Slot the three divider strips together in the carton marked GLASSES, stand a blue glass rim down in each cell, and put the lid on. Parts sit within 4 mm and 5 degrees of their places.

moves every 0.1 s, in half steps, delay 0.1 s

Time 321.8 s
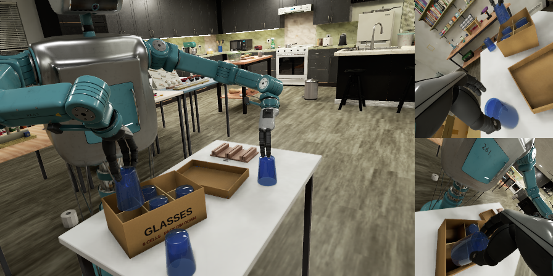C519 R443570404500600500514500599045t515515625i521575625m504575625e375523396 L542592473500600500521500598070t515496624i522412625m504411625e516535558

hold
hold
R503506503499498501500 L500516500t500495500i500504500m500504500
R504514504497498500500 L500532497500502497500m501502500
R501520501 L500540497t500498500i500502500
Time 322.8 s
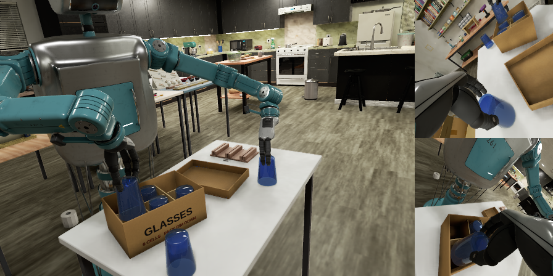C519 R443578403500600499513501599045t515515625i521575625m504575625e377527397 L542600473501600500522500598056t515488625i521418625m504416625e515539556

R499534501
R500542503
R500552503
R500558503
R500554503
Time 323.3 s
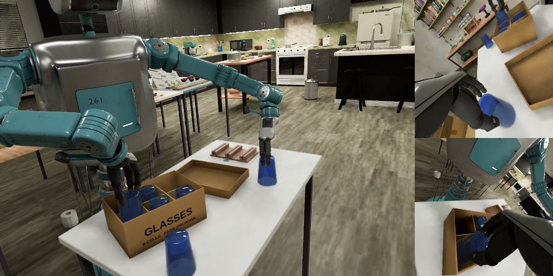C519 R443587403500600499513501599045t515515625i521575625m504575625e377531398 L542600473501600500522500598060t515491625i521416625m504415625e515539556

R501544501e507514507
R500534500
R500524500
R500512500
hold
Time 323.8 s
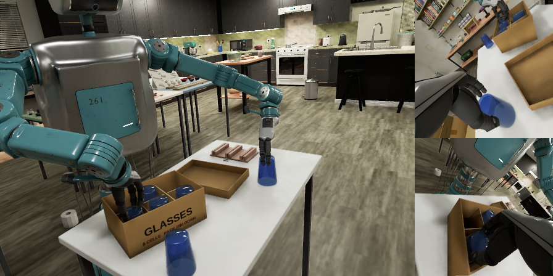C519 R443599403500600499513501599045t515515625i521575625m504575625e379536401 L542600473501600500522500598060t515491625i521416625m504415625e515539556

hold
Rt501510499i500494499m500496499 L500502500t500495500i500506500m500505500
R499500499t500501500i500500501m500499500 Lt500489500i500511500m500511500
Rt500499500i500501500m500501500 Lt500489500i500512500m500512500
R499496499t500499500i500502500m500502500 Lt500489500i500506500m500510500
R500478500t500498500i500502500m500503500 Lt500497499i500501499m500500499
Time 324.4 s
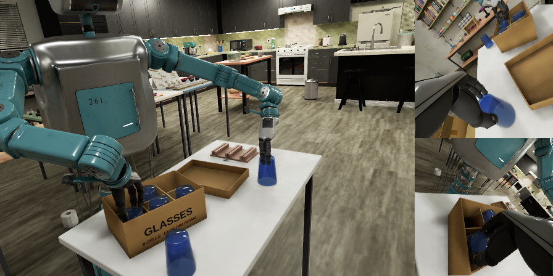C519 R443599403500600499513501599048t515513625i521576626m504576626e379536400 L542600473501600500522500598047t515486625i521424626m504423626e515539556

R501460499i500502500 Lt501489498i499504499m500501499
R509462495500506500500t500500499m500503500 Lt501482496i499509498m500504498
R516474488500516500500t500502500 Lt501482497i499510499
R522480483500530500500i500501500 Lt501481497i500513498m500508498
R526482478500544500500 L499498499m501509498
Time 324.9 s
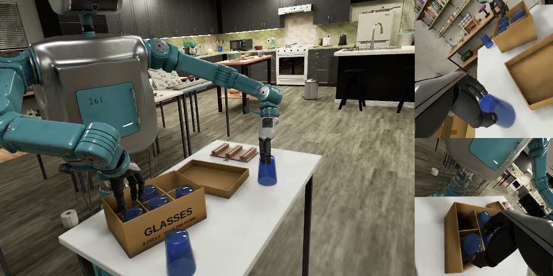C519 R445591401500600499521501598051t515513624i522579626m504580626e378533399 L542600473501600500522500598045t516483624i521424625m504422625e515539556

R529484476500552500500e483490491 L494484497
R534486475500556500500 L487468495
R535486473499560499500 L467452487500498500500
R535490473500560497500 L446444479
R534494472501560499500 L422436468500496500500
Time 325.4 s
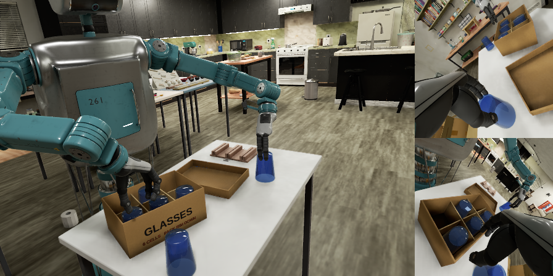C519 R454587395499600498565502576051t516514625i522579626m504580626e374531397 L537593471501600500521500598045t515484624i522425625m504423625e516536558

R534496472500560500500 L410432464
R537498472499558499500e494490497 L400436459500496500500
R537502472499558499500e500488497 L394442459
R537504472500560497500 L390448454499496501500
R535506473501560499500 L390456454499496501500
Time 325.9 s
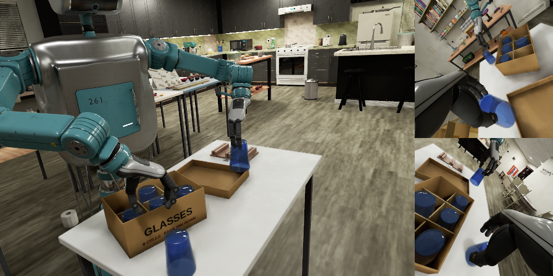C519 R462587388499600499593501536051t516514625i522579626m504580626e374530397 L515578462501600500519499598045t515484624i522425625m504423625e517534556

R535508473500558500500 L387464454500496503500e503520432
R534510475499556499500 L384472454501496501500e498524418
R528508477499546499500 L383480453500496500500e490530406
R521508481501534499500 L383488453499496501500
R519514485500518500500 L390498457499496501500
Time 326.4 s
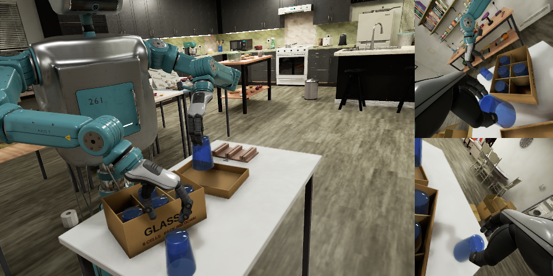C519 R471589381499600499599501487051t516514625i522579626m504580626e378528398 L485569450501600500515499599045t515484624i522425625m504423625e517540537

R519518485 L403504462
R512514492500502500500 L430510472
L460510483
L482506492
L493502498
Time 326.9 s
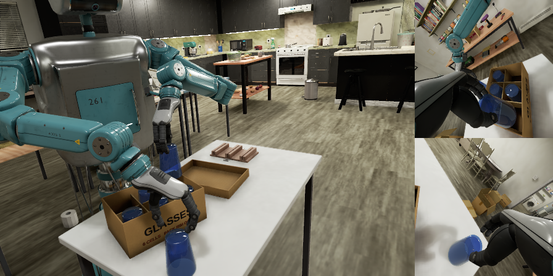C519 R475592378499600500598501478051t516514625i522579626m504580626e383530400 L462571441500600500513500599044t515484624i522425625m504423625e509547518

hold
L501500501500500500500
hold
hold
R500516500t500498500i500503500m500502500 L497504500502500496500
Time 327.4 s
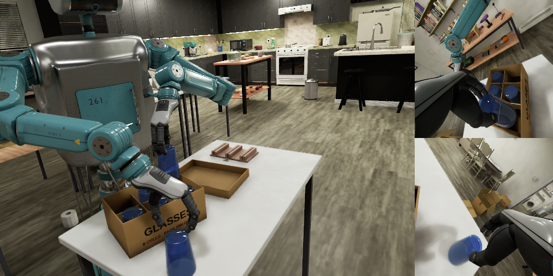C519 R475592378499600500598501478051t516514625i522579626m504580626e383530400 L462571441500600500513500599044t515484624i522425625m504423625e509548518

R501532499t500495500i500506500m500505500 L496508498502500493500
R501540501 L496514498
R501534501 L500520503
R500520500499500499500 L501524510
L502524514
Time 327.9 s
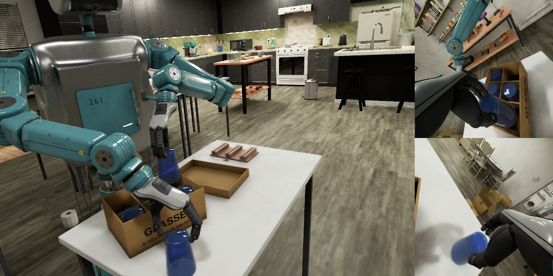C519 R475599378499600500598501478060t515510625i522585626m504584626e385533402 L462574441503600501513499599044t515484624i522425625m504423625e508549517

L501522510
L501524504
L500532500
L499544499
L500554497
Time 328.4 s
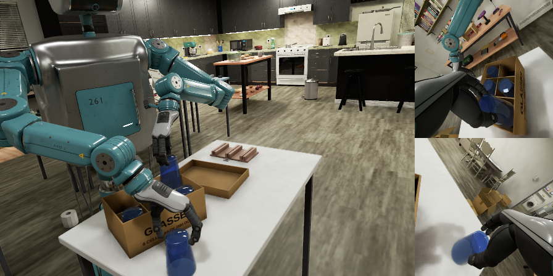C519 R475600378500600500598500478061t515509625i522585626m504585626e384534402 L462582443503600501513499599044t515484624i522425625m504423625e508552522

L500558497
L499554499
L499546499
L499534499
L500524500
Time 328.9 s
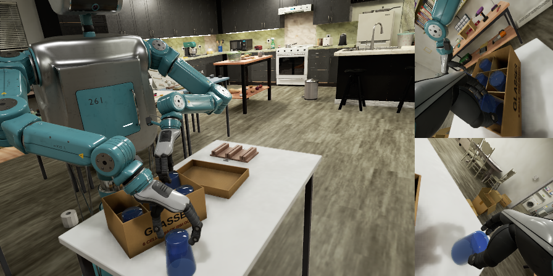C519 R475600378500600500598500478061t515509625i522585626m504585626e384534402 L462596442503600501513499599044t515484624i522425625m504423625e504557526

L500512500
hold
hold
R501502501t500503500i499498500m500497500 Lt500485498i499508499m500505499
Rt500509500i499492500m500491500 L501500501t500495500i500503500m500502500
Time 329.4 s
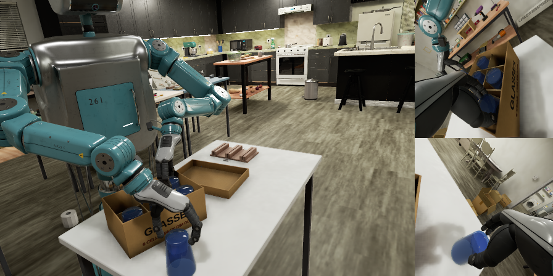C519 R475600378500600500598500478060t515510625i521585626m504584626e385534402 L462599442503600501513499599045t515484624i522425625m504424625e504558526

R500502500t500512500i500488500m500488500 Lt500501500i500499500m500499500
Rt500511500i500488500m500488500 L500496500t500501500i500499500m500499500e504492496
Rt500501499i500499499m500499499 L500478500t500501500i500498500m500498500
R499502501t500509498i500496499m500498498 L501458501t500501500i500498500m500498500
Rt501517497i500493498m500496498 L508446512500504500500i500497500
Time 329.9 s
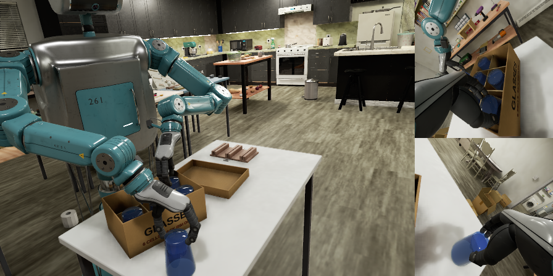C519 R475600378500600499598500478048t515515624i521577625m504577625e385534402 L462594442503600501513499599049t515486625i522423625m504421625e505556525

Rt501519497i500490499m500494499 L520442525501512501500
Rt501519497i499488499m501492499 L542450548501520501500i499498500
R500496500i499488498m501492498 L559466568500526503500t500499500
R497476503t501519497 L562506573501530504500
R495448507500498500500e482468481 L555548569501530504500
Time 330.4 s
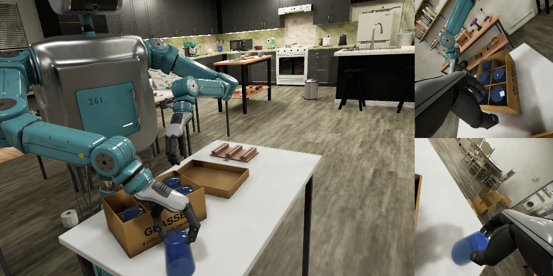C519 R475600379500600500598500478045t515516624i521576625m504576625e384534402 L472584454502600500529499596051t515487625i521421625m504421625e513547536

R484416518e463450469 L542582551500530503500
R468396530500496500500e445444464 L528596534500528503500
R450394546e429446464 L515586519501518501500
R439398558501496499500e423448470 L508562509500508500500
R426412570503494500500e422456477 L503534503
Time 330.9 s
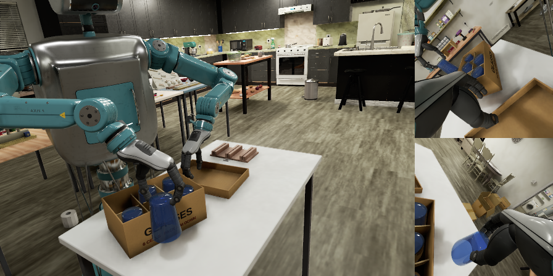C519 R467577386500600499598500481045t515516624i521576625m504576625e373522394 L480605464500600500549500587051t515486625i521421625m504420625e514543551

R417426579501494501500e420464484
R410450585501494501500e420474489
R407472588e422484495
R409500587501496501500 L500500500
R419522580501496501500
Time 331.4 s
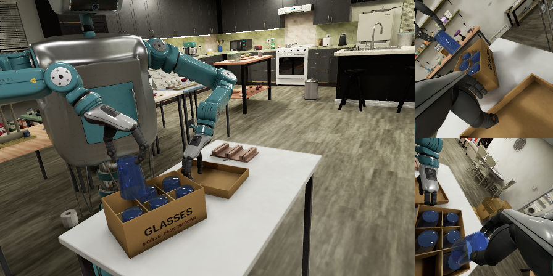C519 R442563410501600499599499485045t515516624i521576625m504576625e348514391 L480607464500600500549500587051t515486625i521421625m504420625e513545551

R442538558501496501500
R466540534
R485526514 L500500500
R496508504
hold
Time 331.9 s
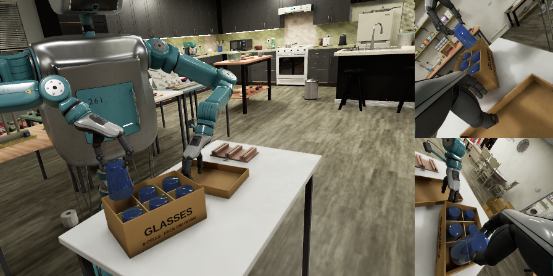C519 R433571418500600500599500487045t515516624i521576625m504576625e342519392 L480607464500600500549500587051t515486625i521421625m504420625e513545551

hold
hold
R504508502496500501500 L499514499500502500500t500494500i500506500m500506500
R504518504493502501500 L497528497t500489500i500511500m500511500
R501522504 L499536499t500488500i500512500m500512500
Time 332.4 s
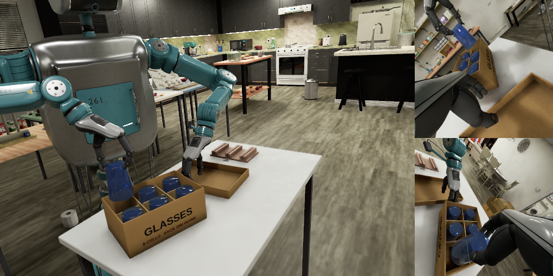C519 R433572419500600498599500487045t515516624i521576625m504576625e343519392 L480609464500600500550500587045t515483625i521423625m504423625e513545551

R496522501497500500500 L499534499
R490522501 L499532501t500495498i500503499m500502499
R487522501 L499528501t500499500i500502500m500502500
R490524501 L500516500t500499500i500501500m500501500
R496524501 L500506500t500493499i500505499m500503500
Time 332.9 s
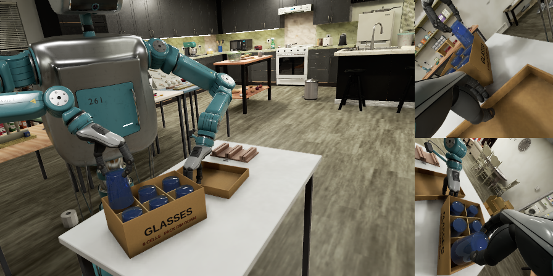C519 R431579419500600496599500487045t515516624i521576625m504576625e342524393 L480618464500600500550500587025t515473624i521434625m504434625e511549550

R500532500e501512501 Lt500499500i500502500m500502500
R503542500e504516502 L500500500t500497500i500502500m500501500
R503552500e504526504 Lt500492498i500505499m500503499
R501560501e502532509 Lt500499500i500501500m500501500
R501554499e502528509 Lt500502501i500499501
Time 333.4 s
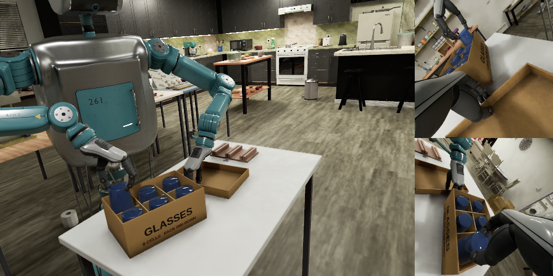C519 R432589419500600496599500487045t515516624i521576625m504576625e342528393 L480618464500600500550500587014t516466623i521439624m504437625e511549550

R500546500t502520496m500493499e501522507 Li500497501
R500534500
R500524500 Lt500501500
R500512500
hold
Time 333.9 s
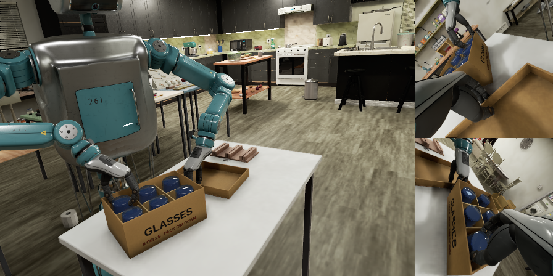C519 R432599419500600496599499487045t516516624i521577625m504576626e343533395 L480618464500600500550500587019t515470625i521436625m504436625e511549550

hold
Rt501514498i500491499m500495499
R497502500t500505500i500497500m500498500
Rt500499500i500501500m500501500
R497498500t500499500i500501500m500501500
R500478500t500499500i500502500m500502500
R500456500500498500500t500498500i500502500m500502500
R500446500500484500500t500499500i500501500m500503500
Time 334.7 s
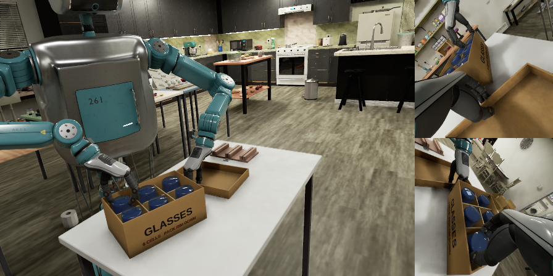C519 R432597419500600496599500487049t516514625i521578625m504578626e343533395 L480618464500600500550500587019t515470624i521436625m504436625e511549550

R501446499501470501500m500502500
R507446499501456501500t499500500
R511446498501446501500
R520448495501442501500
R527450494501440501500t500501500
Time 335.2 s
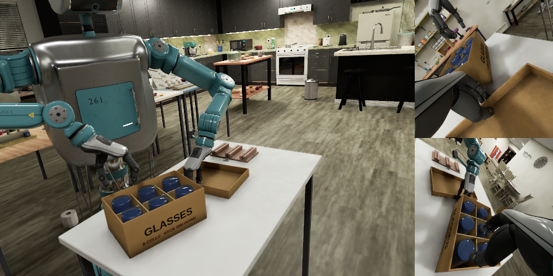C519 R433583419500600496599500517052t515513625i521579625m504580626e342521392 L480618464500600500550500587019t515470624i521436625m504436625e511549550

R537458493503440503500
R546470493503440503500
R553486492501440501500
R554502494503440500500
R551518494503440500500
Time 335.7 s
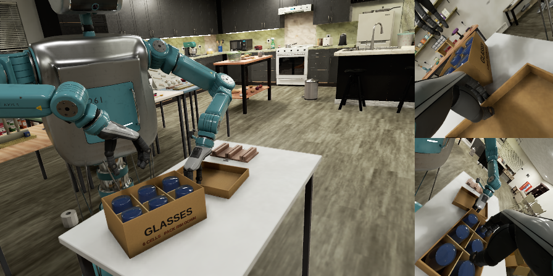C519 R445574416500600498572501569051t515514625i521579625m504580626e362517392 L480618464500600500550500587019t515470624i521436625m504436625e511549550

R547530492501440501500
R541538492500440500500
R534542493500442500500e592520538
R524540494500452500500
R516538496500464500500
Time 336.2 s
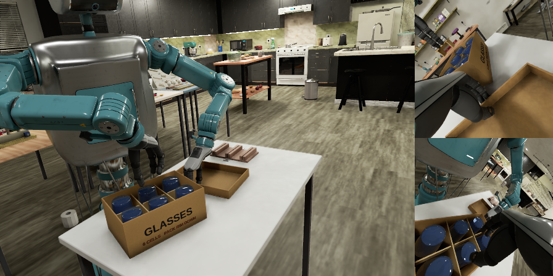C519 R456583415500600501526500597051t515514625i521579625m504580626e386524400 L480618464500600500550500587019t515470624i521436625m504436625e511549550

R509542498499480499500
R504542499497492500500
R501528499
hold
hold
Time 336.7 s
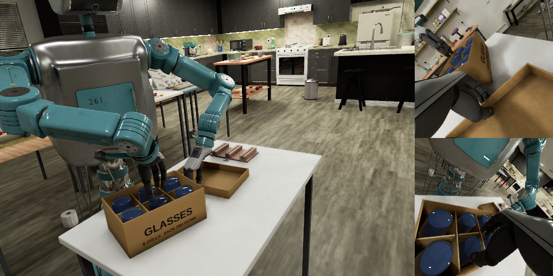C519 R458591415500600500513500599051t515514625i521579625m504580626e392528404 L480618464500600500550500587019t515470624i521436625m504436625e511549550

hold
R501508499t500497500i500503500m501503500
R501516499
R500522500i500503500
R500522500
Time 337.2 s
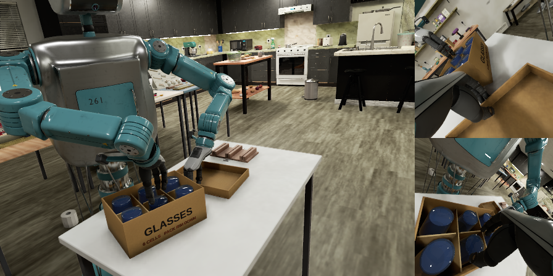C519 R458594414500600500513500599056t515512625i521582625m504583626e392529405 L480618464500600500550500587019t515470624i521436625m504436625e511549550

R501526501
R500526500
R500516500
hold
R500500500
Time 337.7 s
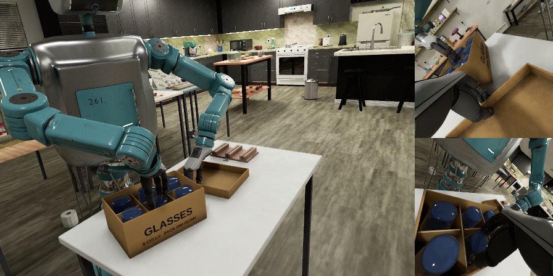C519 R458599415500600500513500599057t515511625i521583625m505583626e393532407 L480618464500600500550500587019t515470624i521436625m504436625e511549550

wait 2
R500502500t500505500i500495500m500495500
hold
Rt500505500i500495500m500494500
Rt500499500i500495500m500494500
Rt500501500i500499500m500499500
Rt500508499i500496499m500498499
Rt501517498i500493499m500497499
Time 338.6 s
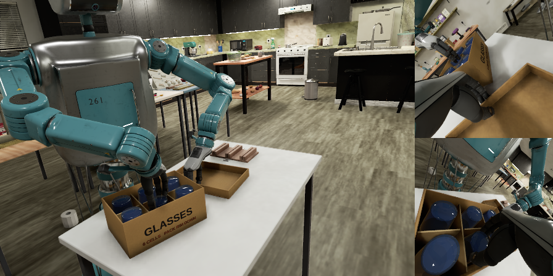C519 R458599415500600500513500599049t515513625i521577626m505577626e393533407 L480618464500600500550500587019t515470624i521436625m504436625e511549550

Rt501520496i499489498m500494498
hold
Rt501519497i499487498m500492498
R500498500
R500494500
R503494500
R506496500
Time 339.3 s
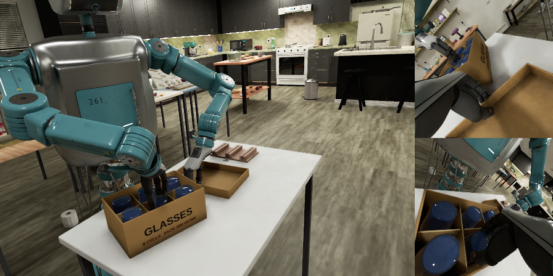C519 R458599415500600500513500599045t515516624i521576625m504577625e393532407 L480618464500600500550500587019t515470624i521436625m504436625e511549550

hold
R504500502
R503504500
R501508501
hold
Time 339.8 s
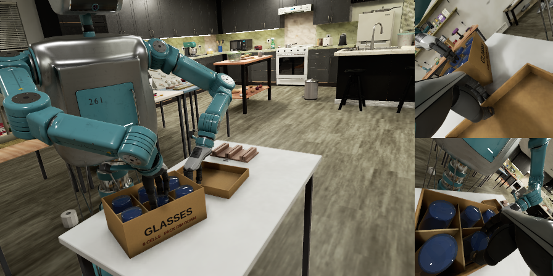C519 R459599415500600500513500599045t515516625i521576625m504577625e395533408 L480618464500600500550500587019t515470624i521436625m504436625e511549550

hold
Rt501515498i500491499m500494499 L500502500t500497500i500503500m500502500
R499500499t500505500i500497500m500498500 Lt500495500i500505500m500504500
Rt500499500i500501500m500501500 Lt500495500i500505500m500504500
R500496500t500499500i500501500m500501500 Lt500495500i500505500m500505500
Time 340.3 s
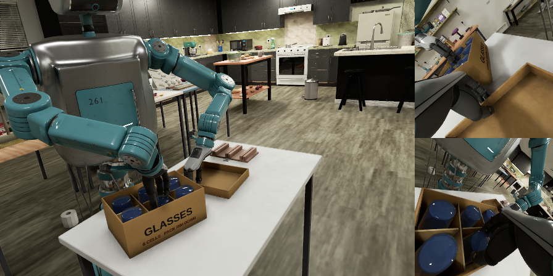C519 R459599415500600500513500599047t515515625i521577626m504577626e394533408 L480618464500600500550500587013t515467625i521440625m504439625e511549550

R500476500t500498500i500502500m500502500e493482490 Lt500495500i500505500m500505500
R497456500503504500500t500498500i500502500m500502500e485474481 Lt500495500i500505500m500505500
R493458498508520500500t500496500i500504500m500504500e469484475 L500500500t500495500i500506500m500505500
R489470497517534501500e452498471 Lt500495500i500505500m500505500
R486476497521546502500t500498500 Lt500498499i500502499m500500499
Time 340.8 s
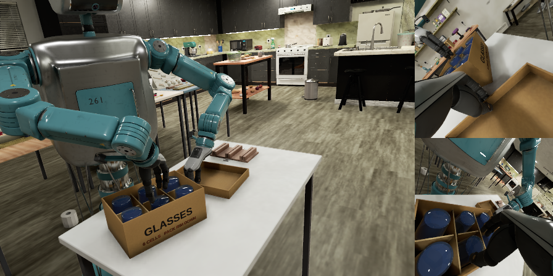C519 R458591415500600506526494596055t515511625i521581625m504581626e388529403 L480618464500600500550500587001t515462625i521446626m504446626e511549550

R483476496524552502500i500501500 L500498500t501489496i499507497m500502498
R483476496524554502500 L500480500501500501500t502480492i499512494m500504497
R483478496524554502500t500501500 L500454500500498506500t503476490i499516493m500507497
R483480496525552501500e424504480 L502424496495492518500
R483480496527552503500 L502404490490488534500t502476490m501507497
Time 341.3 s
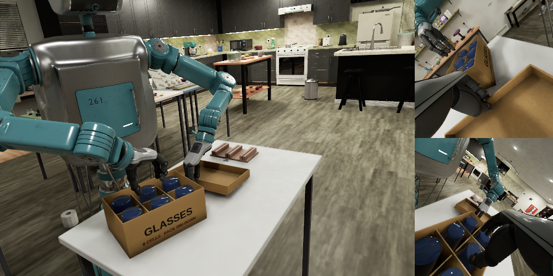C519 R454585415506596526568477570056t515511625i521582625m504582626e369531396 L480609463494600499548504588000t516461625i524449625m504446625e513546552

R482482498527552505500 L503398486487484545500t502476489
R482484498529552506500 L503400486485482552500i495513494
R480484496531550507500 L503408486485480555500
R479484495535546509500 L502418485485480555500
R479484495539540510500 L502426485485480552500
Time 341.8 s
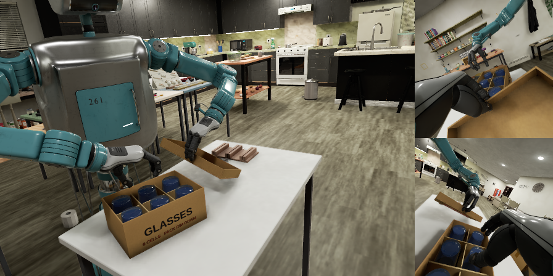C519 R449580415516588544591470529056t515511625i521582625m504582626e354532394 L479585460457589484527530591000t515461624i523449625m505445625e514540558

R479488495545536513500e459500502 L501430483485480552500
R479488495549530515500 L499434482485480555500t504476490m500508496
R479490495552524515500 L498436480485480555500
R479492495553518514500e480530513 L497438479485480555500
R480492496553514514500e482544519 L495438477486480553500e466552504
